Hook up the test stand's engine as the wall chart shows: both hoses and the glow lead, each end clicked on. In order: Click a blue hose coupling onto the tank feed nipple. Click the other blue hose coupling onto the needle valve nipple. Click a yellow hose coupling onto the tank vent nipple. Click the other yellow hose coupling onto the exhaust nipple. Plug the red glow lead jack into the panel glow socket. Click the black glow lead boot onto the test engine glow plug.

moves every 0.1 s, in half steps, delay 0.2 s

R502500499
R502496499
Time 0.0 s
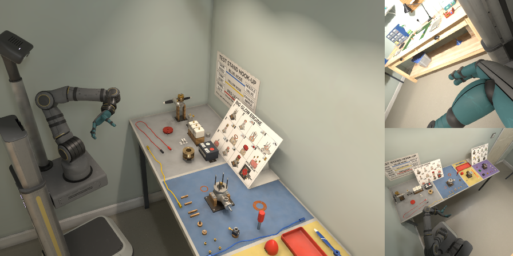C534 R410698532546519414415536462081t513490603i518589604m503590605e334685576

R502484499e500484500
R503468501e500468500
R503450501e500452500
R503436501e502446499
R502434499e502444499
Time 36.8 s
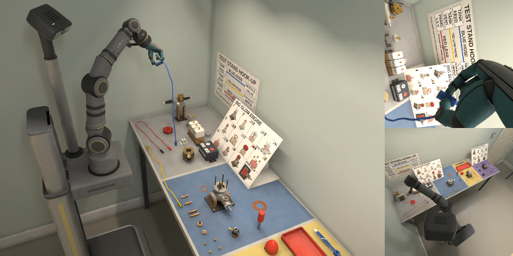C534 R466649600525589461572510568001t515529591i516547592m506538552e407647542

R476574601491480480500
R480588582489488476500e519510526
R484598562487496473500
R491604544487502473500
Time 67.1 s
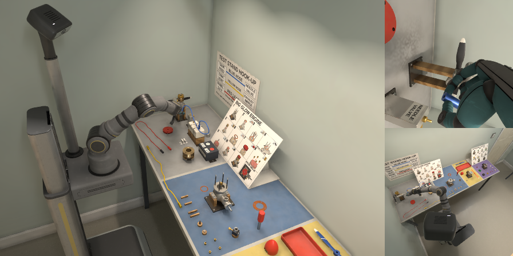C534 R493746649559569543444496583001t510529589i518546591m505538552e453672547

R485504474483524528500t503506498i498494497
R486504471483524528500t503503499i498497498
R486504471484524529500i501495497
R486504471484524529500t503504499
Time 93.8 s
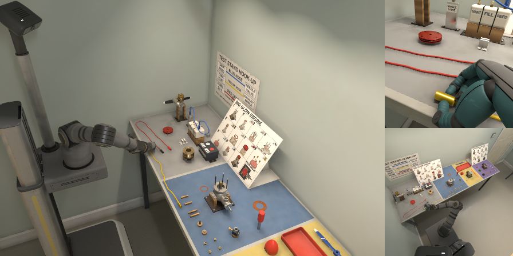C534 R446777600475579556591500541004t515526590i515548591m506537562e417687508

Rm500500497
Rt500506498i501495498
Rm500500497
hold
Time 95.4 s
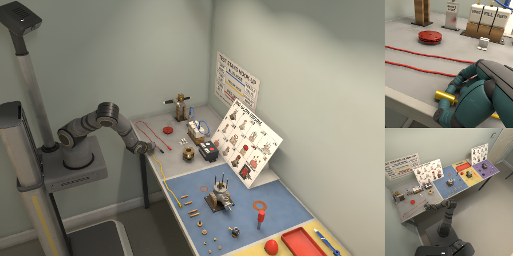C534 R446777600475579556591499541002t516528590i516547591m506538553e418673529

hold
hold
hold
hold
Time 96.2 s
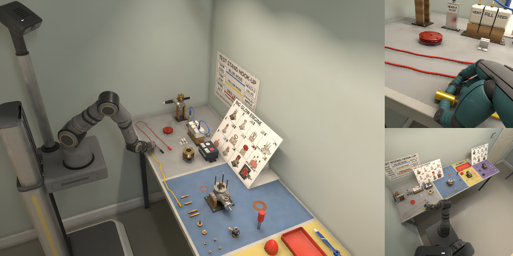C534 R446775600475579556591500541002t515528590i516547591m506538553e417668540

R497428506479488482500m500500499
R495434507472484475500t502519489i504482487
R493440508468482472500i504483488
R493444508466482469500t502514492i503486491m500501499
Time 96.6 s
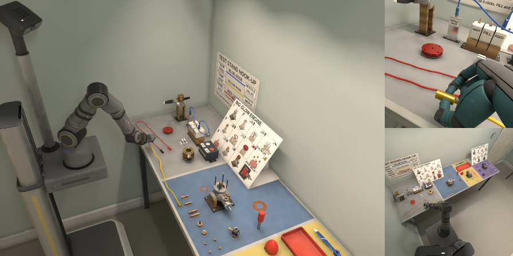C534 R446764601478585549589497545001t515528590i516547591m506538553e406659541

R492444509468482468500t501512494i502488493
R492442511467484466500t502511494
R492438511467484466500
R492436511467486466500
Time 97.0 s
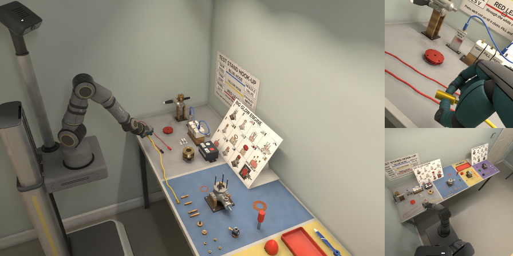C534 R445755602490595530583491555001t515528590i516547591m506539552e392651546

R491434512467486466500
R491432512467486466500
R489428513466488464500
R490422515468490463500e430498477
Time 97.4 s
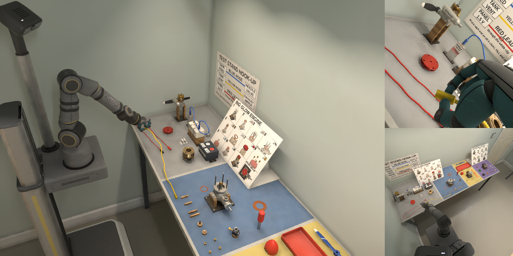C534 R444744603508599512576487564002t515528590i517547591m506539552e377647549

R490412519469492462500e444500462
R488404523468492463500
R485390527469496465500
R484380532468498468500
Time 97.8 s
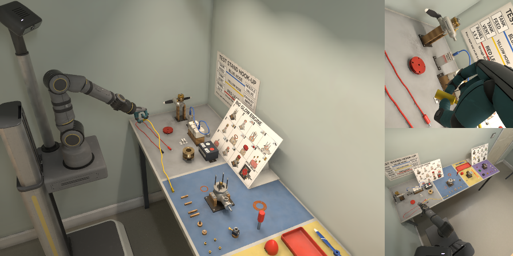C534 R443731605528596495569484571002t515528590i517547591m506539552e364647547

R483376535472502475500
R485378534475504480500
R487386530480506488500
R492392527485508494500
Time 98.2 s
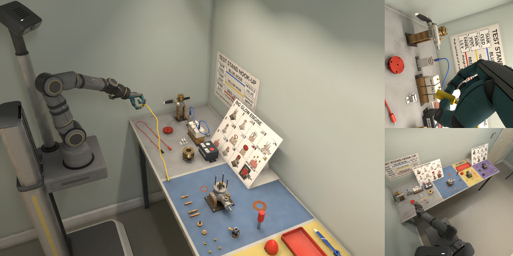C534 R441712610545587479565484574002t515528590i517547591m506539552e359647541

R495398524488508500500
R498400522493508504500
R502400520495508507500
R504400516498508513500
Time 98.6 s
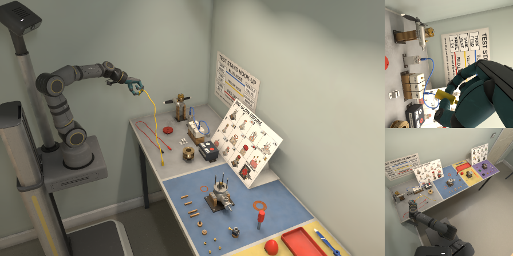C534 R439694614546583470568489573002t515528590i517547591m506539552e359647541

R506400515500506516500
R511402515503504517500
R521408520503502517500
R535424529502500515500
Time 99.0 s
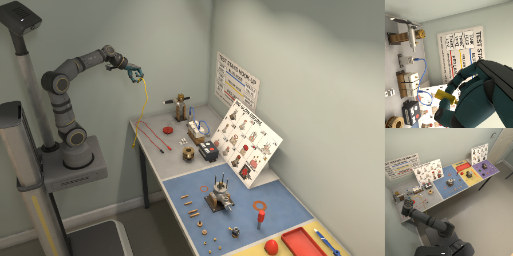C534 R439677617539586467571494570002t515528590i517547591m506539552e364646544

R549464539497500506500
R560508545491500496500t503514493i502486491m500499501
R554550543486498487500t503517491i502484489
R540578535481496483500t503519489i503482487
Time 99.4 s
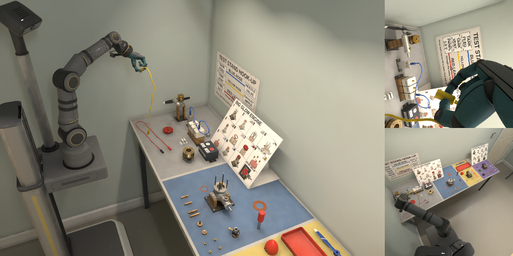C534 R444667622533588467572500570002t515528590i517547591m506539552e372647552

R525598525479494480500t503521487i504481486
R513606515478492478500t503523485i505479483
R508610509480492477500t503520488i504482487m500500499
R507610508480492477500t502516491i503485490m500501498
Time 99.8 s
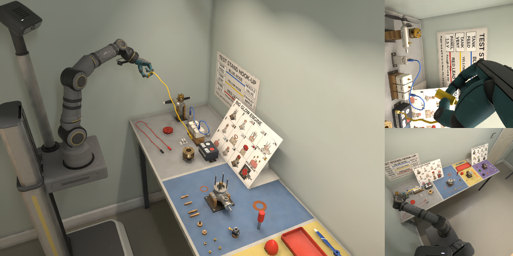C534 R451679627541581458571501571001t516529590i516546591m506538553e378648558

R521608509482492480500t501511495i502489494m500501499
R538602511483492482500
R563590510487492485500i502489493m500500501
R581580509489494488500
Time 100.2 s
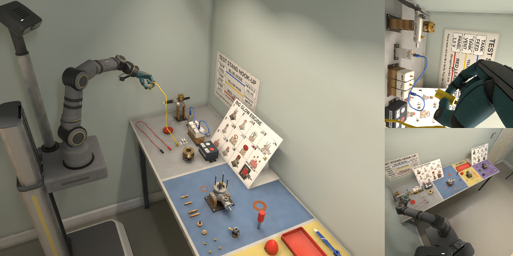C534 R453697629553570452568500574001t516529590i516547592m506538551e379649560

R593570510492494491500t502515492i502486490
R600564510493494492500t502517490i503484488
R602562509495494491500t503519489i504482487
R602560509495494491500t503521487i504481485
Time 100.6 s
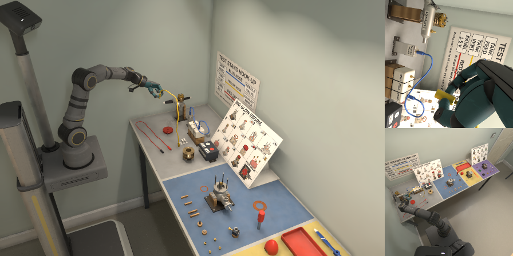C534 R466710631559563449565501576001t516528590i516546592m506538552e386653567

R602560509495494491500t503523485i505479483
R603560511492494491500t503524484i505479482
R604560510492494491500
R603560511494494490500
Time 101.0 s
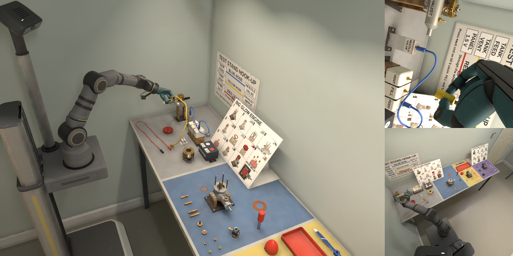C534 R483720633563558449563500578001t516529590i516546591m506538552e396660574

R599558509495494491500
R593554510495494491500
R579546506496494493500
R562534504
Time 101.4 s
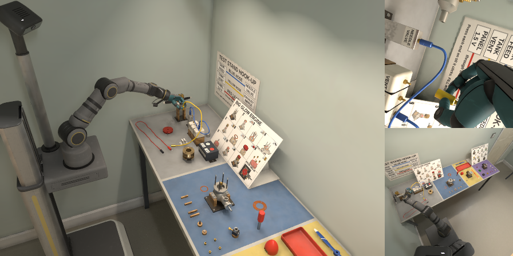C534 R499730635567553448561501579001t516529590i516546591m506538552e405671581

R539520501500496496500
hold
Rt503520487i505481485
Rt502517491i504484489m500500499
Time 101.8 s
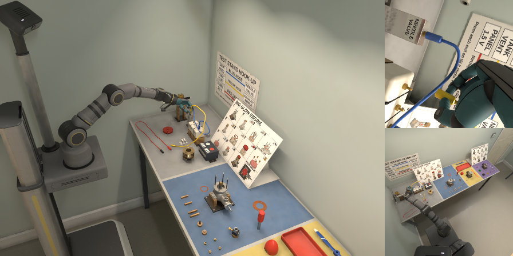C534 R509736636570550449559501581001t516529590i516546591m506538552e411681584

R502498499t501512493i502487492
Rt501511494i502489493
hold
hold
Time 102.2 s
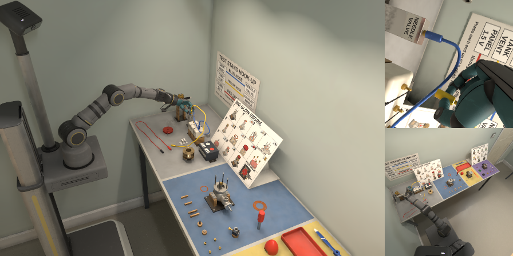C534 R509736636570550449558500581001t516529590i516547592m506538551e411682584

R501500497
R502514487500500496500m500500501
R504528479500500488500
R511536478500500488500
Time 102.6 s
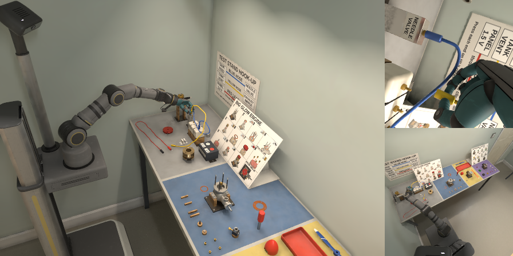C534 R509736636570550449559500581001t516528590i517546592m506538551e411682584

R515536482500500488500t501513494i501488493
R521528488
R520522495
hold
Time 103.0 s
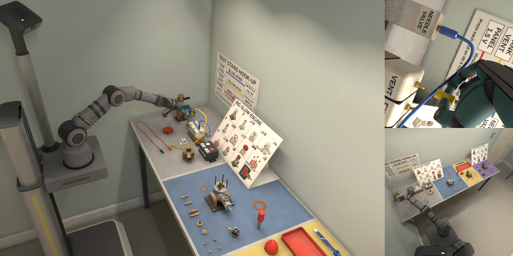C534 R511741633573545449558496581002t515528590i516546592m506538552e411683585

R508504498
hold
hold
hold
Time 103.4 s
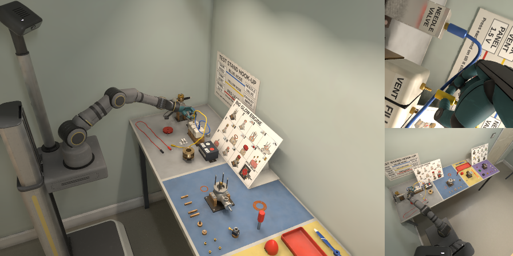C534 R513743633574545449558496581002t515528590i515546592m506538552e412687586

hold
R502502499501502502500
R502506499
R502508499500500504500
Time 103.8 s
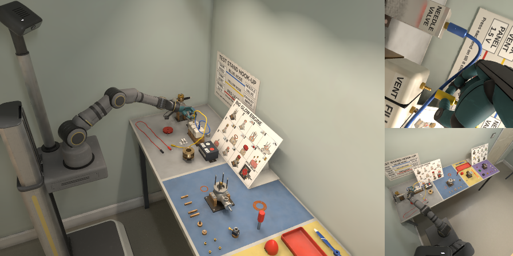C534 R513743633574545449558496581002t515528590i515546592m506538552e412687586

R501508497500500504500
R501510497
R501512497
R502512499
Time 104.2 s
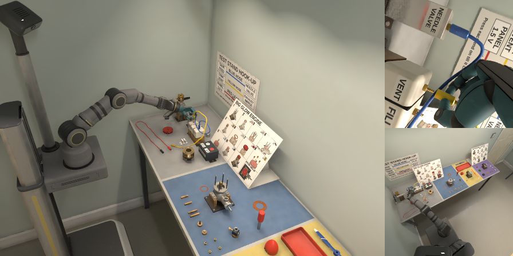C534 R513744633573546449559497581002t515528590i515546592m506538552e413687586

R499512498502500499500
R501514497505500497500t502515492i503486491
R500516496507500496500t503518490i504483488
R500518496507500496500t503520488i504482486
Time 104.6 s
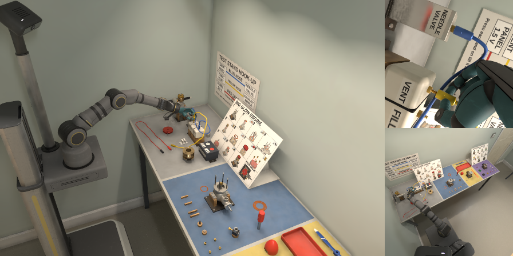C534 R513746633573547449559496581001t514528590i515547592m506538552e413688586

R500520496507500496500t504522486i505480484
R500522496505500497500t504523484i505478482
R500524496505500497500t505524484
R500528496i506477481
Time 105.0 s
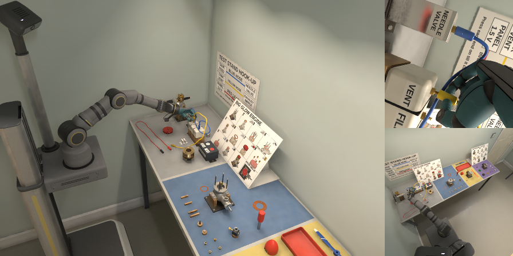C534 R513747632574547451559491580001t513529589i516547591m506538552e413688587

R500530496
hold
hold
hold
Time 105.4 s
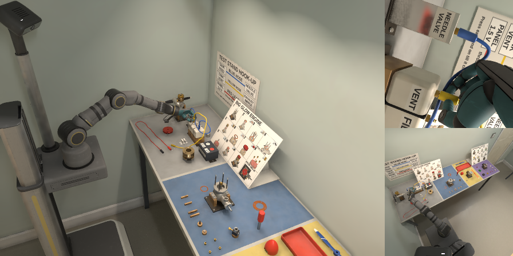C534 R513749633575547452559488580000t511530589i515547591m506538552e413689587

hold
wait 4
R503510496
R503502496
R503498496
